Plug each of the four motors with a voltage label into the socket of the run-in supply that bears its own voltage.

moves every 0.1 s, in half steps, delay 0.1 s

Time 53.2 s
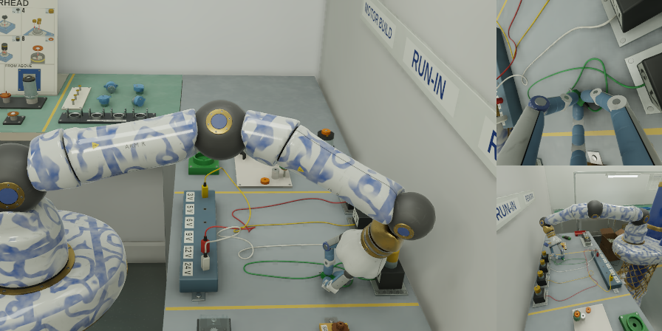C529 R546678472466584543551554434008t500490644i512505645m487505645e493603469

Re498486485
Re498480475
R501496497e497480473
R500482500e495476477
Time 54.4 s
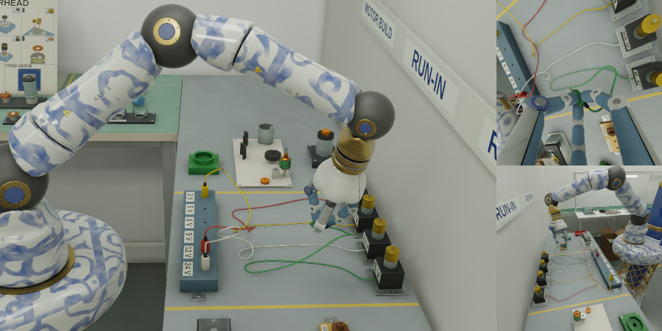C529 R537649477485596523564527428008t500490644i512505645m487505645e474568478

R422428544471492473500e359414539
R417438548470494471500
R413446550470494471500
R408458553471494473500
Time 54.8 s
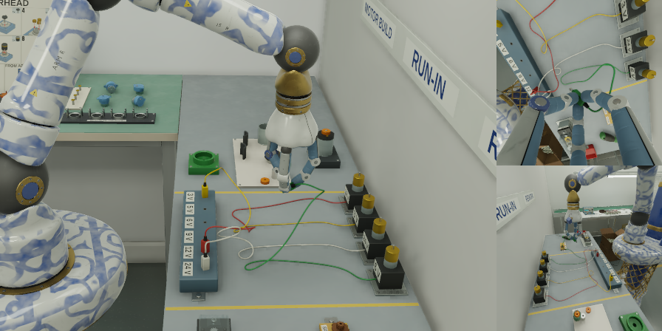C529 R521635486506600502570497429008t500490644i512505645m487505645e444549485

R406468554471494473500
R405478555470494471500
R406490557470496471500
R408508557470496471500m509499496
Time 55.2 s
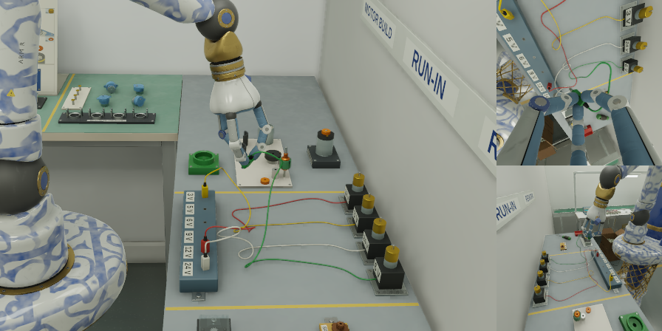C529 R502629497527595483570469436008t500490644i512505645m487505645e420539474

R412528555472494470500
R421554547473494472500e456510565
R438578537473494472500
R459598525473494472500
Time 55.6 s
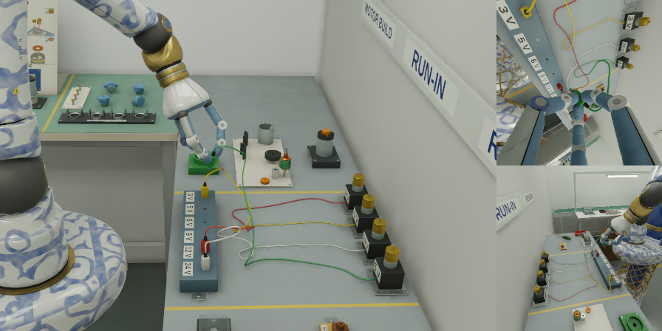C529 R485637507547582467563443448008t500490644i512505645m487505645e413539475

R480606513474494474500
R493598504481496481500
R499580498488496489500
R501554497495498496500
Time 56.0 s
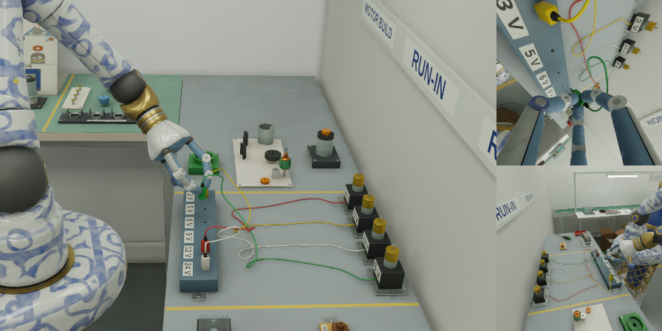C529 R481657510561565456553424461008t500490644i512505645m487505645e398554505

R500534500
R500516500
Ri490499496m510498496
R500500500
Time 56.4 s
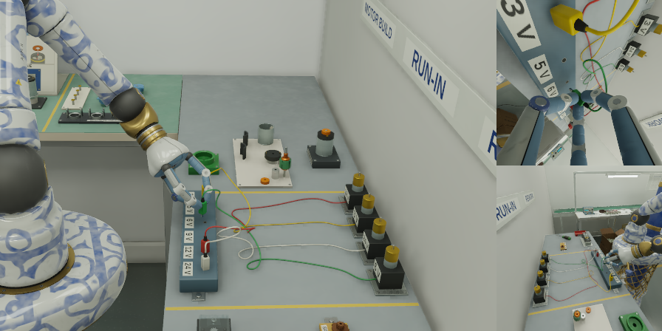C529 R481664509562564455552423463008t500490644i512505645m487505645e396561514

hold
hold
hold
R504506500498500497500
R508512502497500492500
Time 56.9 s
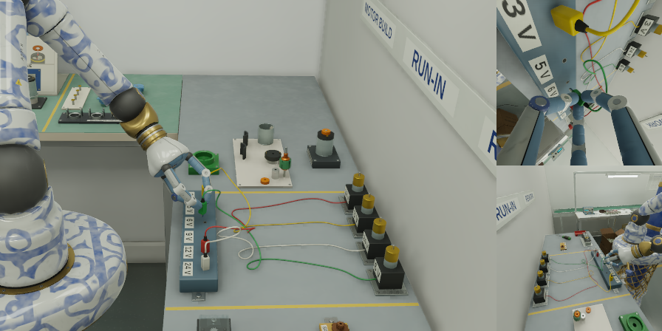C529 R481664510562564455552424462008t500490644i512505645m487506645e396561514

R507510503
R503506501
hold
R500502500
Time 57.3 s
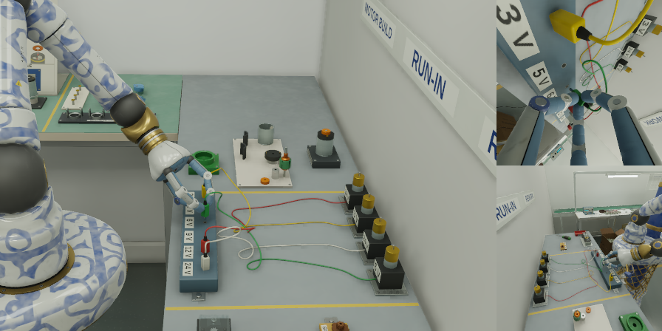C529 R482666510564562454550421463008t500490644i512505645m487506645e395565517

hold
Rt500501500
hold
hold
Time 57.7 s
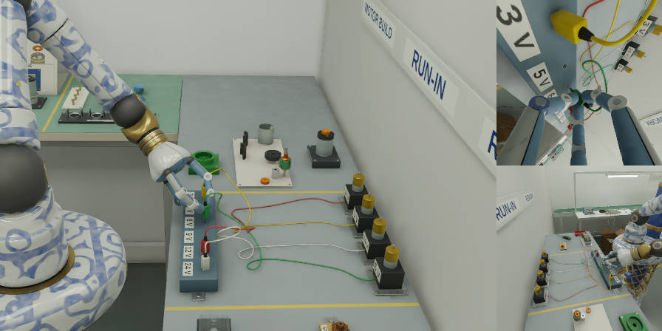C529 R482666510564562455550421463008t500490644i512505645m487506645e395565517

R500504500
R500508500497500499500
R500508500
R499508498
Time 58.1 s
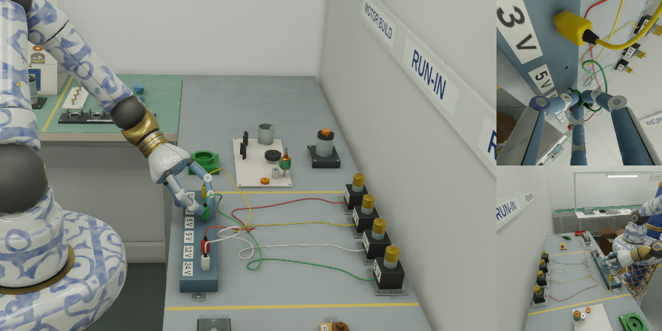C529 R482667510564561454549421464008t500490644i512505645m487506645e395566518

R499506498
R500506500
Rm511498495
Rm510498495
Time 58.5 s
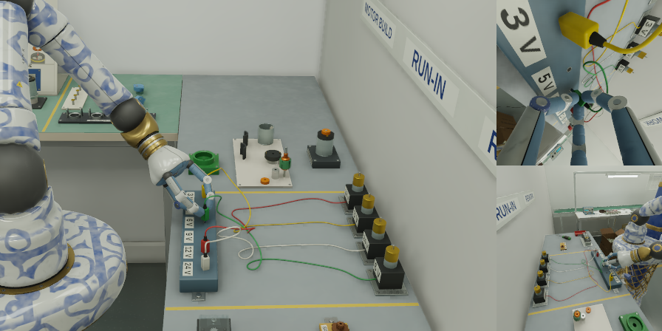C529 R482668510565561454549421464008t500491644i512506645m487506645e394567519

hold
hold
R499502498505500504500t500505497i484494491m516494491
R501502497508500509500t500510494i478491486m522490486
R502504499508500514500i478490486m523490486
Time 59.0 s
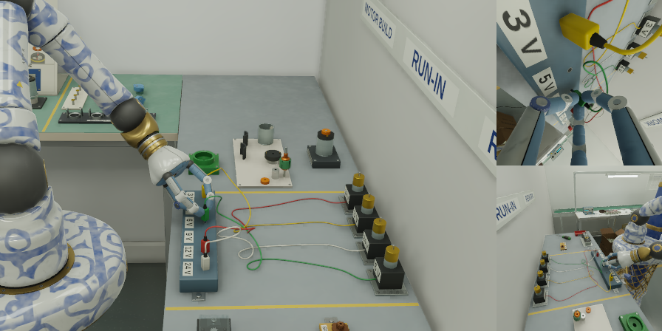C529 R482668510564562455550422464008t500491644i511506645m488507645e395566518

R502504499507500512500
R503508498t500506497i478491486m523491486
R505512497502500503500t500505497i477491485
R503516498m523491485
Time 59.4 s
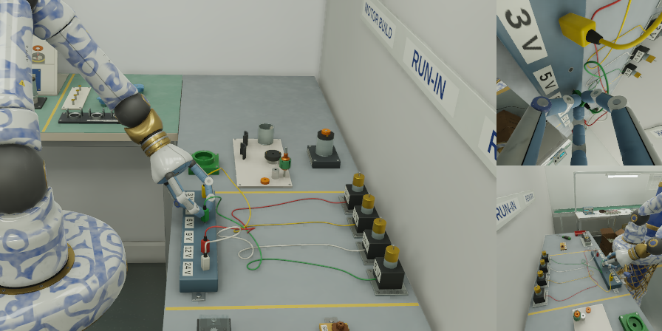C529 R482669510559568458555427460004t500495642i511506645m488506645e399562516

R505516497t500504498
R505512497
R505512497t500506496i480489486m520489487
hold
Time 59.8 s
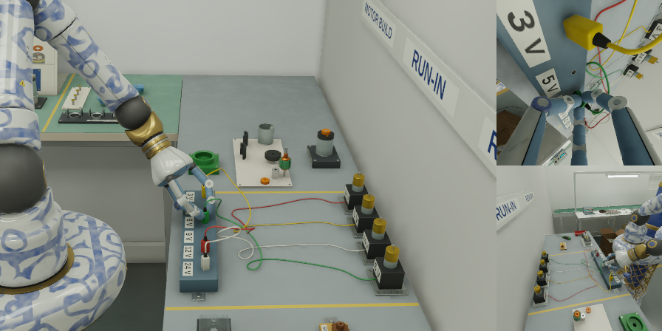C529 R482670510559569458556427460004t500496641i511506645m488507644e399563517

Ri480488487
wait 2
R505502497
R505494497
R505494497
Rt500509495i480491487m520492488
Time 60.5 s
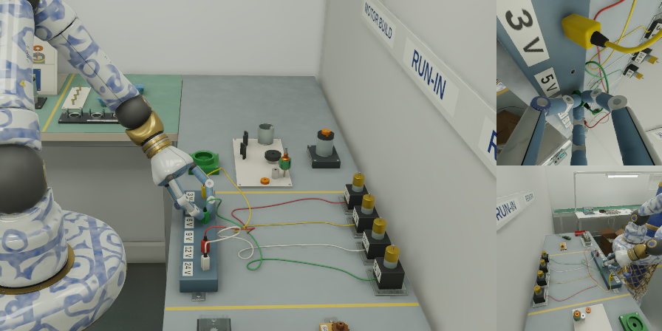C529 R482670510559569458556428460005t500494641i511504644m488505644e400563516

Ri480493488
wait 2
R503502498t500505497i489496495m510496495
Rt500500499i500499500m501500500
R503502498t500499500i501500500m499500500
Rt500498501i501501500m499501500
Rt500497501i501501500m499501500
hold
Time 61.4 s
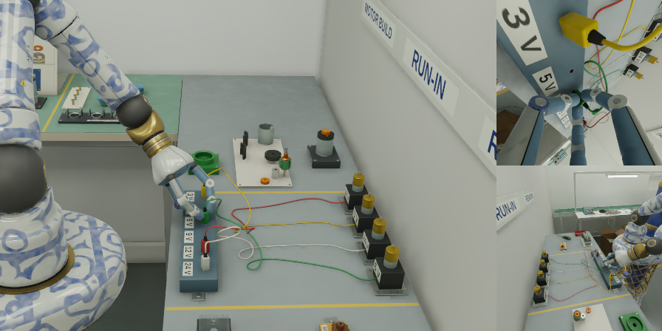C529 R483670510559569458556428460009t500492642i513504645m486505645e400562516

hold
Rt500497500i502501499m498501499
R498498501t500496501m498502500
R493490504t500496501i502501500m498502500
R490472506t500490502i507506501m493505501
R486452508501500502500t500487503i508507502m492506502
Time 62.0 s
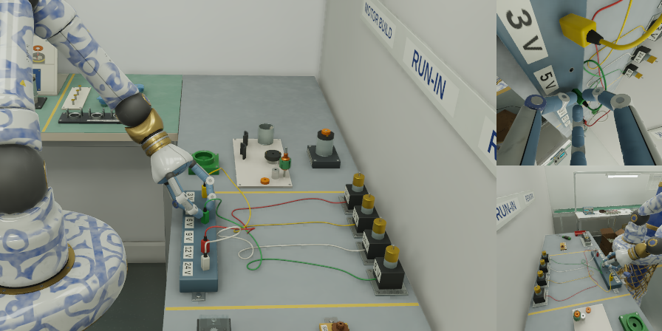C529 R482668510559569458556428460015t500487643i515505644m484506644e399562515

R483426515504500507500t500488503i508507502m493506502
R479406523508502509500
R477400531509502511500t500496501m498503500
R473404543508500514500m499502500
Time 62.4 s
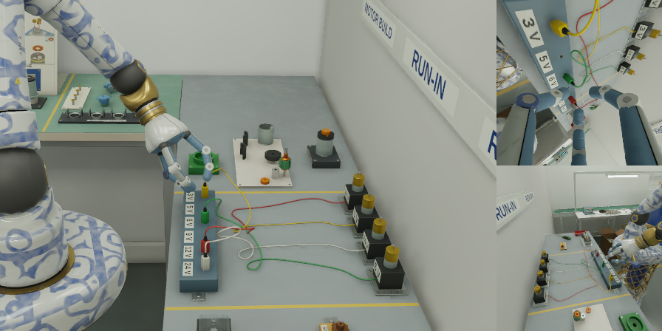C529 R478652514555574461560433456037t500474646i524513647m477512646e401550501

R471416559508500514500i500501500
R469430571507500512500i500501500
R473452566505500508500
R481472552504500507500
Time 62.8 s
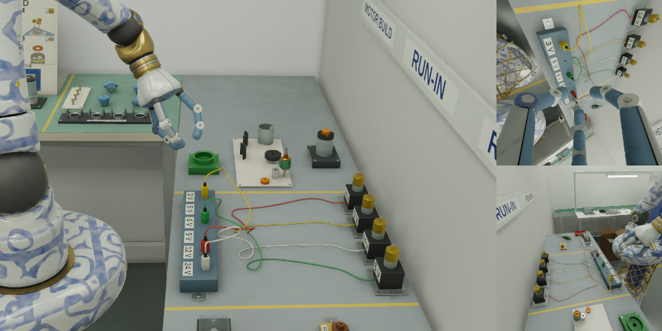C529 R471635527548581466566441452039t500472646i524514647m476514646e405543488

R490486532503500505500
R495492518
hold
hold
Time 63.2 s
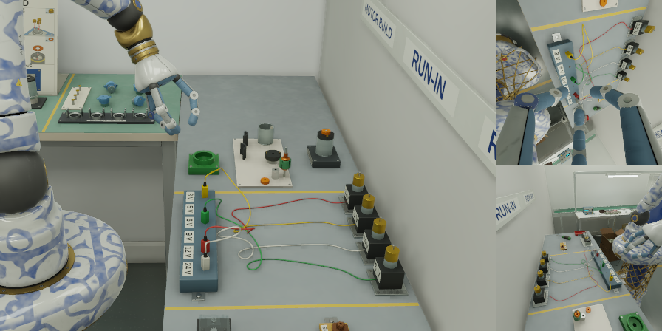C529 R469632533546583468567444452039t500472646i524514647m476514646e404544490

hold
R500500500
hold
hold
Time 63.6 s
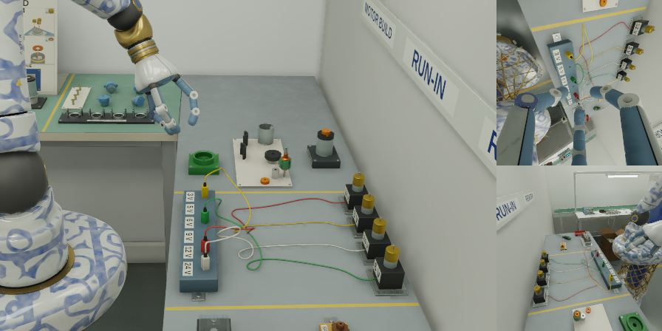C529 R469633533546583468567444451039t500472646i524514647m476514646e404544490

hold
hold
hold
hold
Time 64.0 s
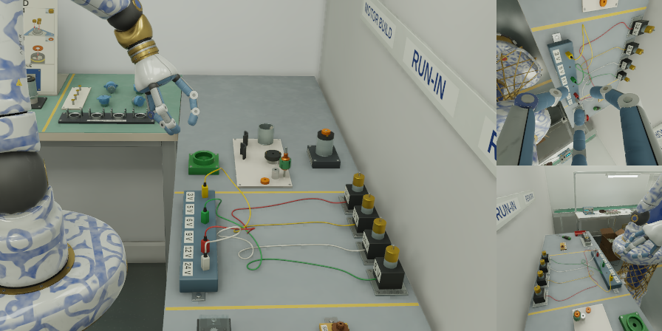C529 R469633533546583468567444451039t500472646i524514647m476514646e404544490

done
